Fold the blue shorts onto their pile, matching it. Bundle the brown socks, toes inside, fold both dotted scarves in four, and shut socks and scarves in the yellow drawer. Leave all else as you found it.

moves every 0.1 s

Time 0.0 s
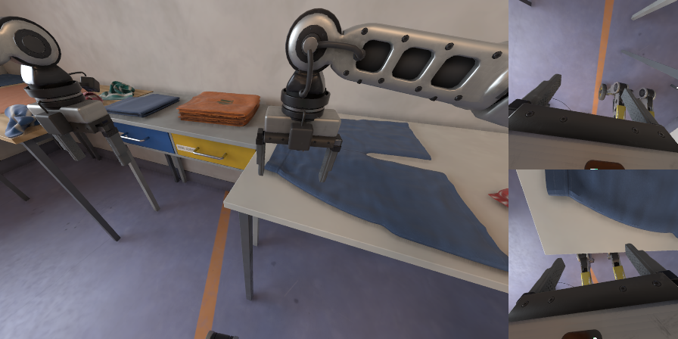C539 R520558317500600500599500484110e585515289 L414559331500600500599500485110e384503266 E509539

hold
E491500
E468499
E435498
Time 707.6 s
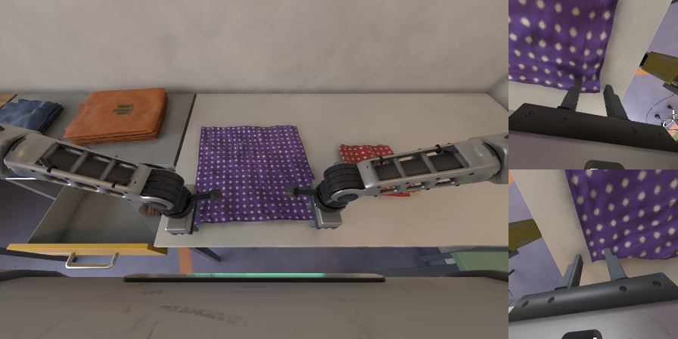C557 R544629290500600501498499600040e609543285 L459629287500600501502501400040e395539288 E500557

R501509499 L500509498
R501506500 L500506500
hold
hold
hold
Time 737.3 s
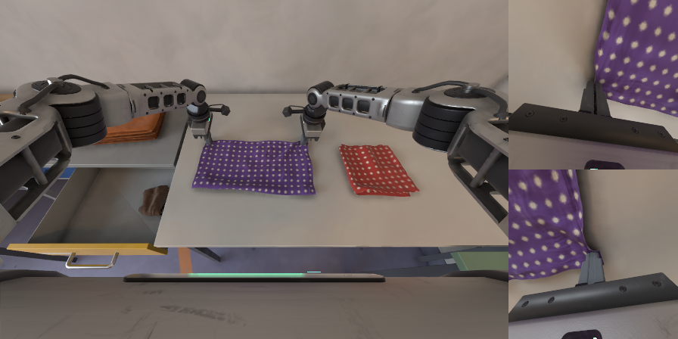C557 R549630363500600503501497600000e580547303 L457630365500600503497503400002e428546305 E500557

hold
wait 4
R500498499 L500498499
R500494497 L500494497e495491501
R500488495 L500488495
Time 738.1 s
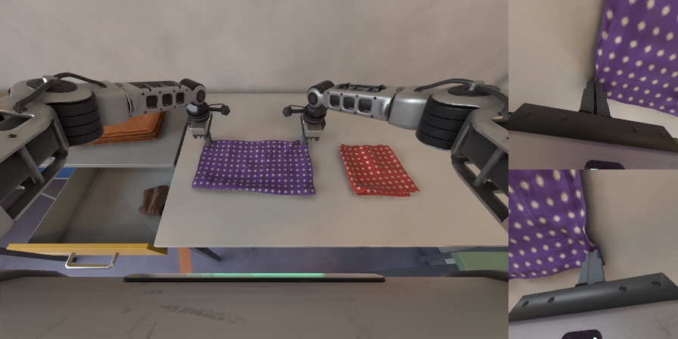C557 R549630362500600503501497600000e581545303 L457630365500600503497503400002e427544305 E500557

R500483493499500500500 L500483492499500500500
R499481491 L499481491
R499480490498500500500 L499480491499500500500
R499481491 L499481491
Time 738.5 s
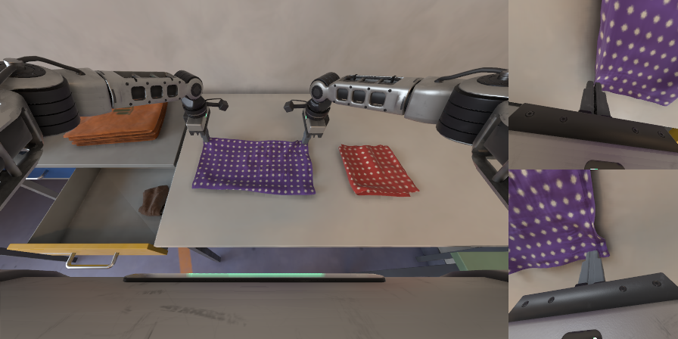C557 R548622358500600501501499600000e586541302 L457622361500600502497502400002e421538304 E500557

R500484492 L500484493499500500500
R500489494 L500489494
R500493497499500500500 L500493496499500500500
R499496499 L500496498
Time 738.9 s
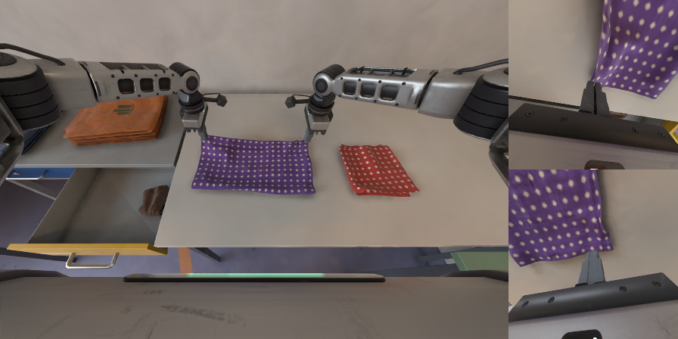C557 R548617356500600501501499600000e589538301 L457617359500600501497501400002e418535304 E500557

hold
hold
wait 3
R500501499
hold
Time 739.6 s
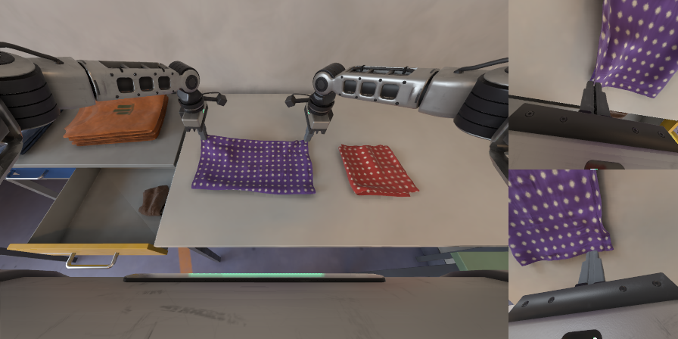C557 R548616356500600500501500600000e589538301 L457616358500600501497501400002e418535304 E500557

hold
hold
R501501503500500500510
R501503506500500500520
R500506509
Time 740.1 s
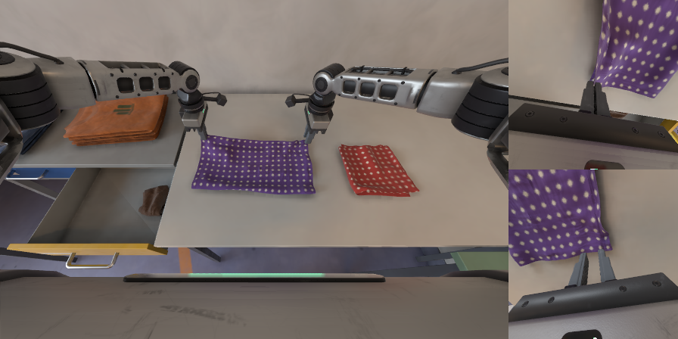C557 R548617357500600500501500600020e588538301 L457616358500600501497501400002e418535304 E500557

R500507512500500500516
R501509512
R500511510500500500508
R500513508
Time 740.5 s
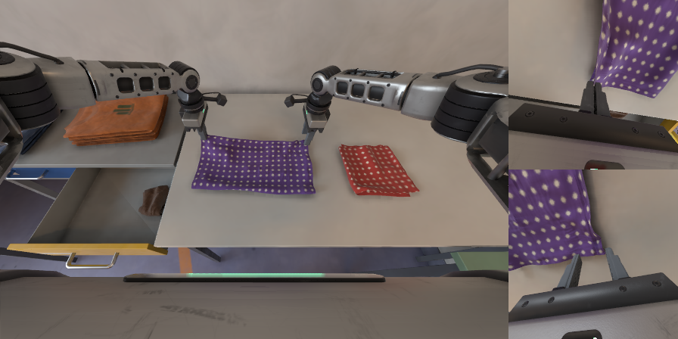C557 R549621362500600499501501600044e583542303 L457616358500600501497501400002e418535304 E500557

R500513505
R500514503
R501515502
R500515501
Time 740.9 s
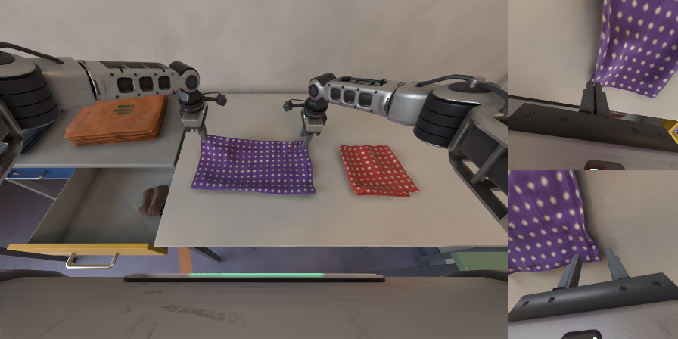C557 R549627363500600499501501600044e579545303 L457616358500600501497501400002e418535304 E500557

R500512501
R500509500
R500507500
hold
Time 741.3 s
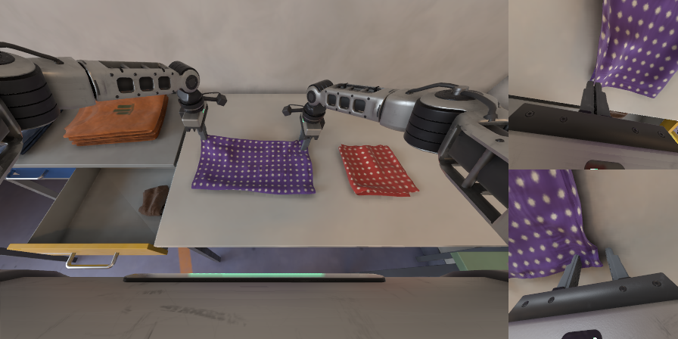C557 R549631363500600500501500600044e577548303 L457616358500600501497501400002e418535304 E500557

hold
hold
R500503500500500500494
hold
hold
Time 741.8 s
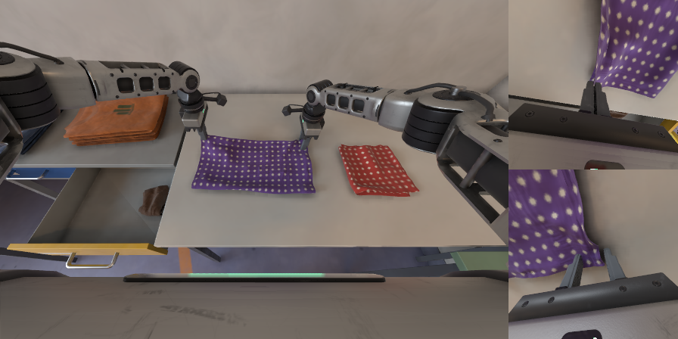C557 R549631364500600499501501600038e576548304 L457616358500600501497501400002e418535304 E500557

R500503500501500500500
R500503500501500500495
hold
hold
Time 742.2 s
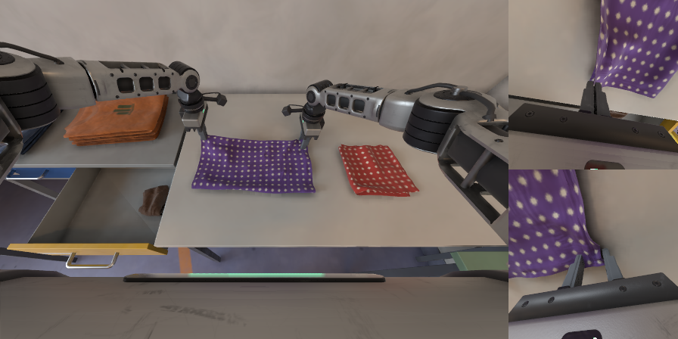C557 R548631364500600500501500600034e577548304 L457616358500600501497501400002e418535304 E500557

R501503501500500500492
hold
R501502500
hold
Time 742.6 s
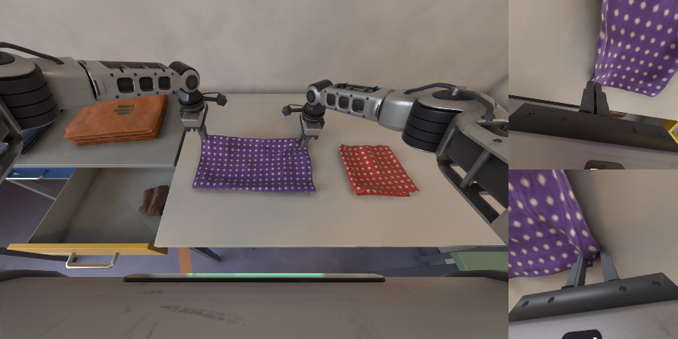C557 R549631364500600499501501600026e577548304 L457616358500600501497501400002e418535304 E500557

R501502500501500500496
hold
hold
hold
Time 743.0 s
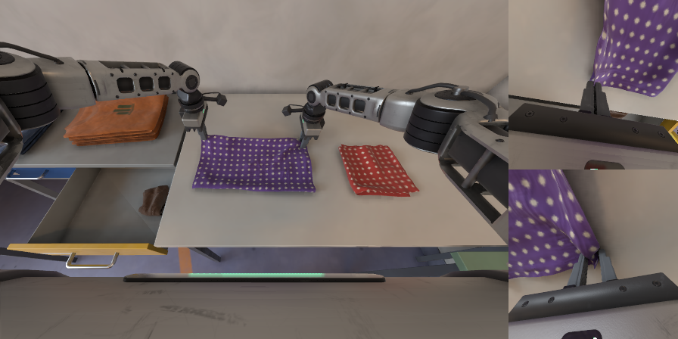C557 R549631364500600500501500600022e577548303 L457616358500600501497501400002e418535304 E500557

R501502500500500500494
hold
hold
hold
R500502500500500500494
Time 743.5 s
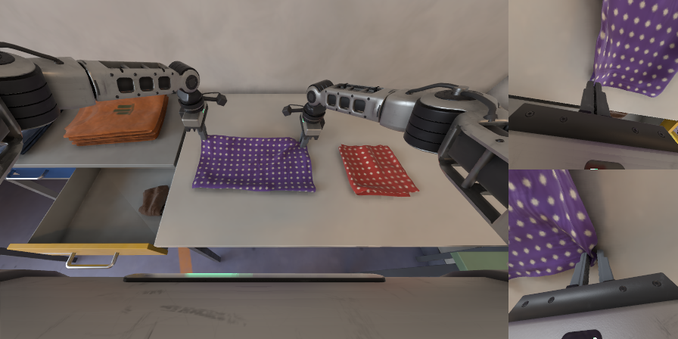C557 R549631364500600500501500600010e577548303 L457616358500600501497501400002e418535304 E500557

hold
hold
hold
R501502500500500500497
hold
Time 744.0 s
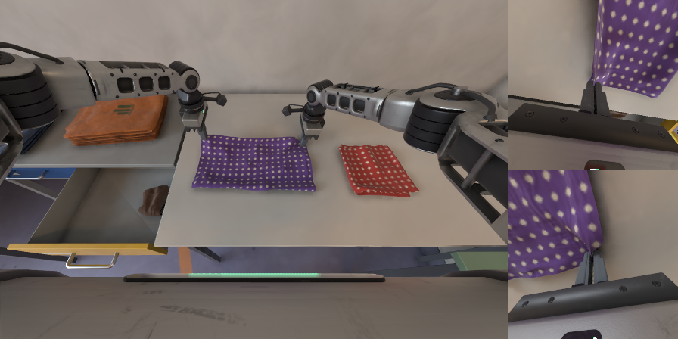C557 R549631364500600500501500600005e577548303 L457616358500600501497501400002e418535304 E500557

R500502500500500500503
hold
R500502500500500500495
hold
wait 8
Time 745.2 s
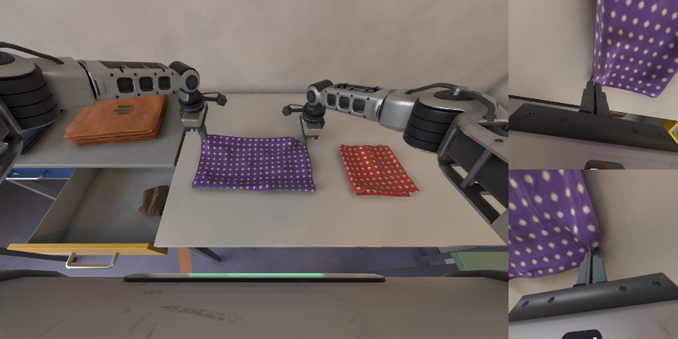C557 R549631364500600500501500600002e577548303 L457616358500600501497501400002e418535304 E500557

R500499498e503495501
R500495496
R500488494
R500483492
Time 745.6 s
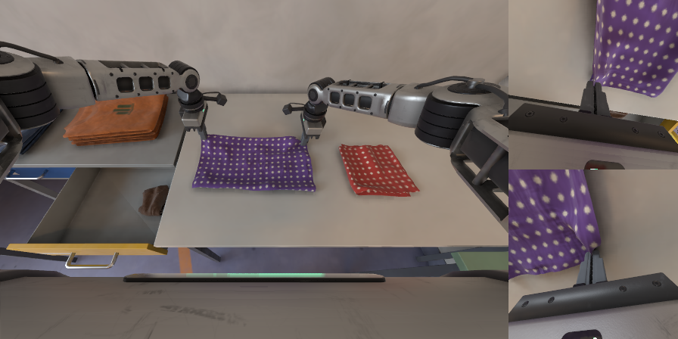C557 R548627362500600500501500600002e580545303 L457616358500600500497500400002e418535304 E500557

R500480491
R500480490
R500481492
R499485493
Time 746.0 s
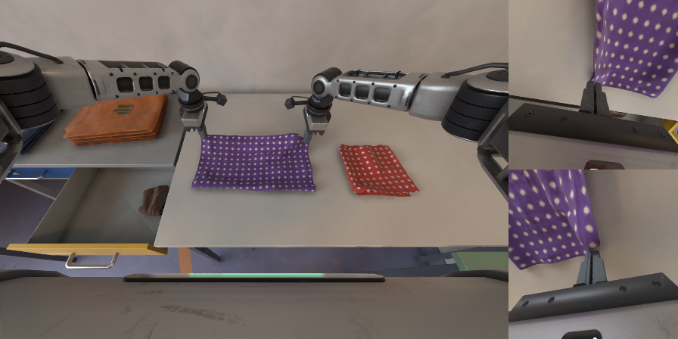C557 R548620358500600500501500600002e586540302 L457616358500600501497501400002e418535304 E500557

R499489495
R500492496
hold
hold
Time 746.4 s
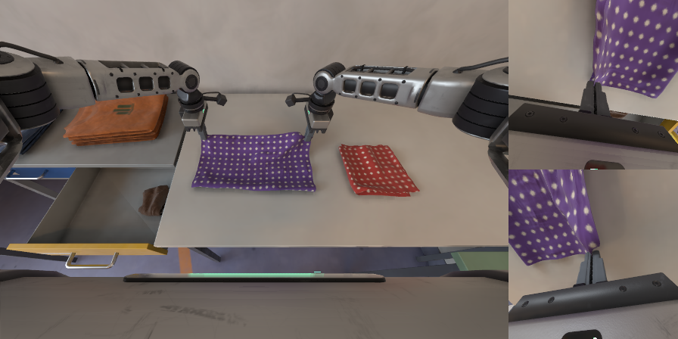C557 R548616357500600500501500600002e589538301 L457616358500600501497501400002e418535304 E500557

hold
hold
R499496496 L499496497
R499492491 L499492493
R499486485501501500500 L498486488
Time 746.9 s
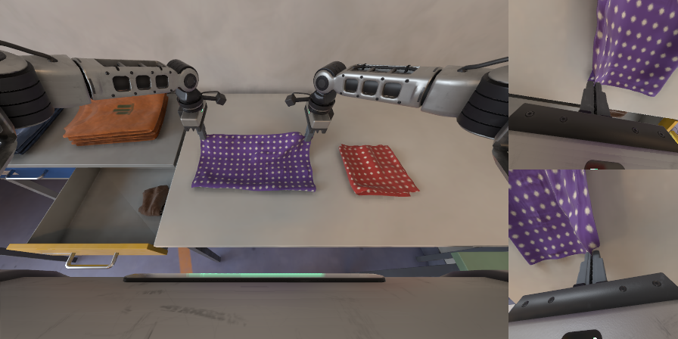C557 R548614355500600500501500600002e590537301 L457614357500600501497501400002e416533303 E500557

R498483480501501500500e517485493 L498482484501500500500e484484493
R498480476501501500500 L497479481
R498480473501501500500 L497479478
R498480472 L497480477501500500500
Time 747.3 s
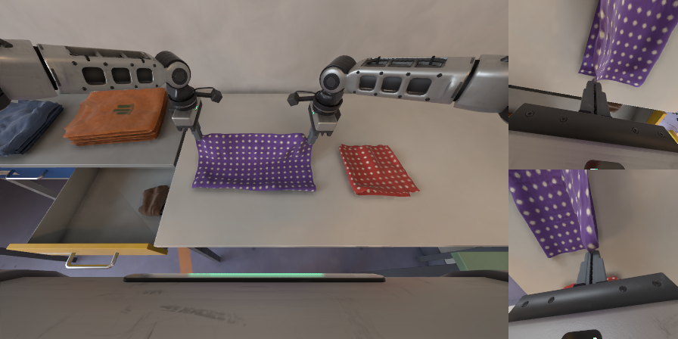C557 R547606345500600502502498600002e598531297 L456606349500600502497502400002e408527299 E500557

R498481472501501500500 L497480476
R497482471 L497481475501500500500
R497483470500501500500 L498482475
R498484469500502500500 L498483474500501500500e485486487
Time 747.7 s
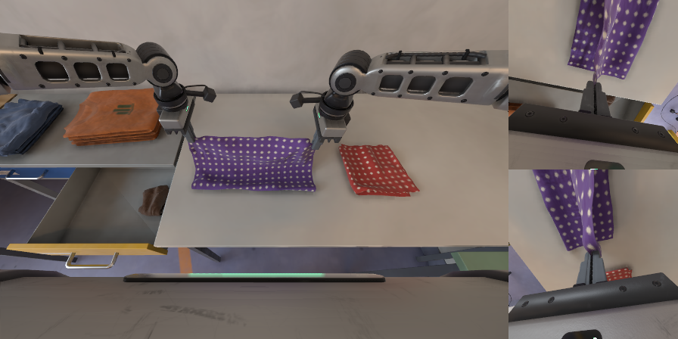C557 R546598332500600504504496600002e605527292 L454597338500600504497504400002e400522294 E500557

R498485468501502500500e512490489 L498483473500502500500e493490492
R498488467 L499484472500502500500e485492486
R498490467500501500500 L498487471501502500500e486493486
R498494467500502500500 L498490471501502500500
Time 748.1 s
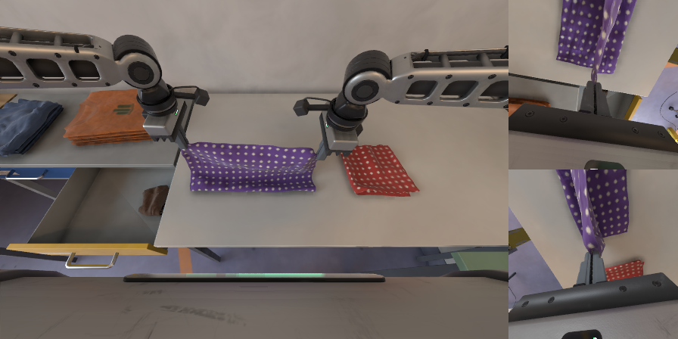C557 R545593318500600505506495600002e610524287 L454591326500600505494505400002e394518288 E500557

R498498467500502500500 L498492471500502500500
R498499466500502500500 L498494470499502500500
R497499466499502500500 L497495470499502500500
R498499470499502500500 L498497473500502500500
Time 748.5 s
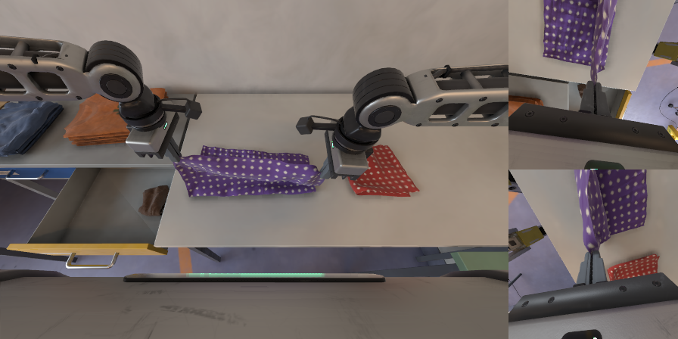C557 R544592303500600505509495599002e613524284 L453588313500600505491505401002e388517282 E500557

R498500474 L498498477
R499500481500501500500 L498499483
R499500487 L499500488499501500500
L500500494
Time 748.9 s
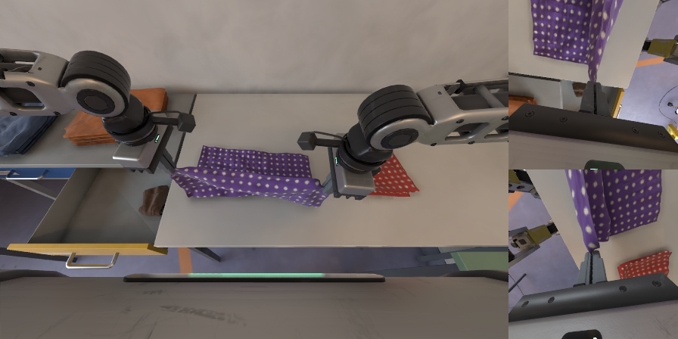C557 R544592295500600505511495599002e614525283 L452587305500600505490505401002e385517278 E500557

hold
R500500500
hold
hold
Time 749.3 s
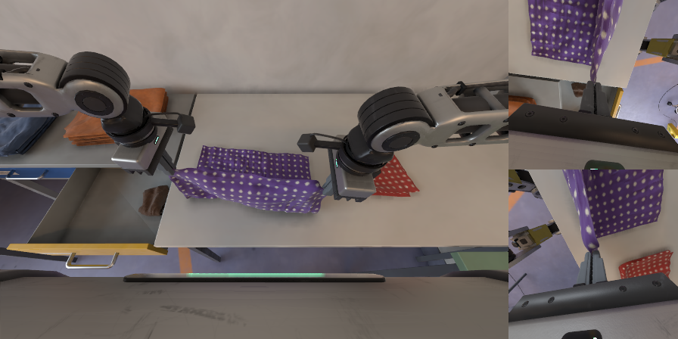C557 R543592294500600505511495599002e614525283 L452587305500600505489505401002e385517278 E500557

hold
hold
hold
hold
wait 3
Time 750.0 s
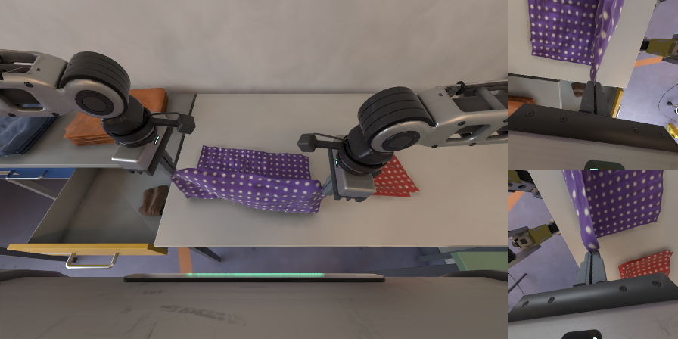C557 R543592294500600505511495599002e614525283 L452587305500600505489505401002e385517278 E500557

R500500504 L500500504
R500501508 L500500508
R501501513499501500500 L501501513499500500500e505495506
R501501516498501500500 L501502517e507496508
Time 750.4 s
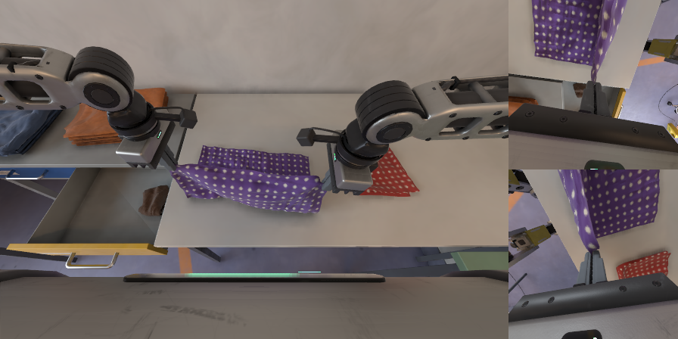C557 R544592298500600504511496599002e614525283 L452587309500600504489504401002e387516280 E500557

R501502519 L501502521499501500500
R501503521499500500500e497498504 L502503522498501500500
R501503521498500500500e496498505 L502504522498500500500
R501504520e494499506 L502504522498500500500
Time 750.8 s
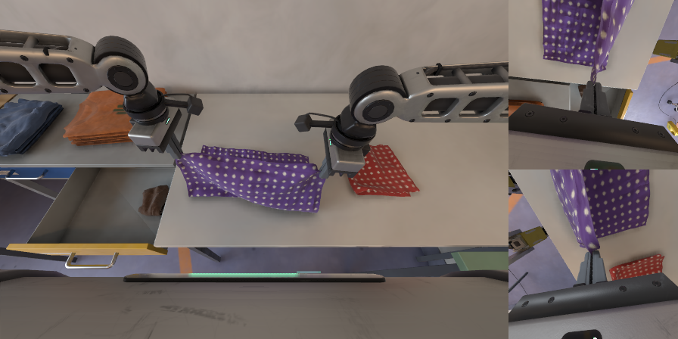C557 R544593306500600501511499599002e612524285 L453588317500600502489502401002e390516284 E500557

R501505519499501500500 L501505521
R502506519498501500500 L501507521499501500500
R502508518 L501510520498501500500
R501511518499500500500 L501512520498500500500
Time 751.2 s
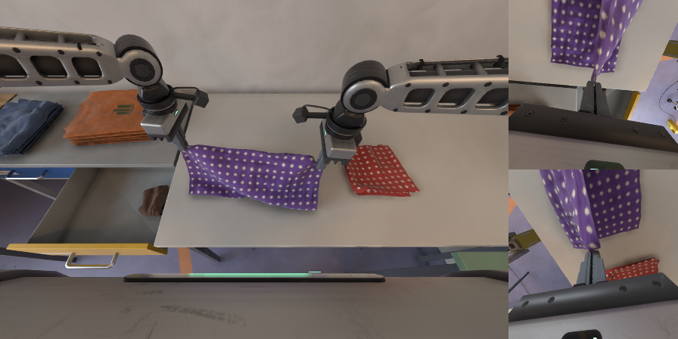C557 R545596315500600499512501599002e610525287 L453592327500600498488498401002e395518289 E500557

R501513517498500500500 L501514520498500500500
R501515517 L501516519
R501515517499501500500 L502517518499501500500
R501516516498501500500 L502518518499501500500
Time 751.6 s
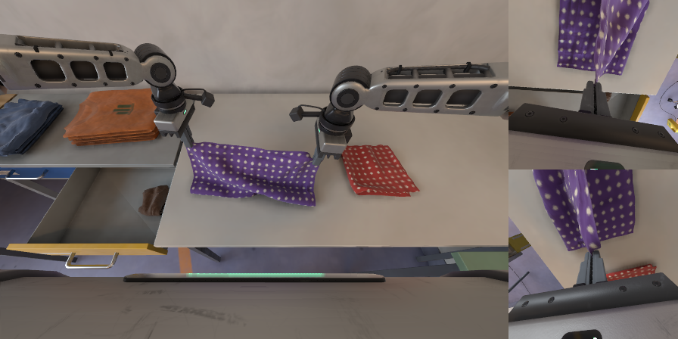C557 R545603322500600496513504599002e606528291 L454599336500600496487496401002e400522294 E500557

R502516516 L501519518498500500500
R501518516499500500500 L501520518
R501519516498500500500 L501521518499500500500
R501520515 L501522518498500500500e518511511
